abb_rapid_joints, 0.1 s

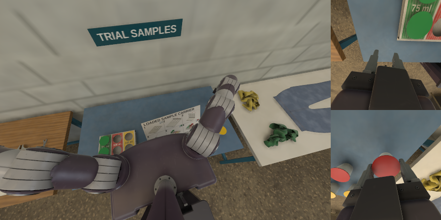R joints 51 80 9 44 0 46 -89, 403 -608 98, 1 -1 -100, 62 -78 1, 74. L joints 67 40 35 100 0 5 -83, 185 486 126, 0 0 -100, -26 -97 0, 42. Torso joints 945. Base. Camera 4 -21 922, 45 -14 -88, -30 -95 0
T_ROB_R: MoveAbsJ [50.8,80.1,9.3,43.6,0.1,46.1,-89.3], vmax, fine, tool0;
T_ROB_R: g_MoveTo 73.7;
T_ROB_L: MoveAbsJ [67.4,40.4,34.7,99.9,0.4,5.2,-82.9], vmax, fine, tool0;
T_ROB_L: g_MoveTo 42.1;
Set_torso [944.7];
Set_base [0.0,0.0,0.0];

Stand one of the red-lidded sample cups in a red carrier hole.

T_ROB_R: MoveAbsJ [47.2,71.3,13.1,51.5,0.1,43.7,-85.8], vmax, fine, tool0;
T_ROB_R: g_MoveTo 68.8;
T_ROB_L: MoveAbsJ [67.4,40.4,34.7,99.9,0.4,5.3,-82.8], vmax, fine, tool0;
Set_base [0.0,-0.2,0.0];
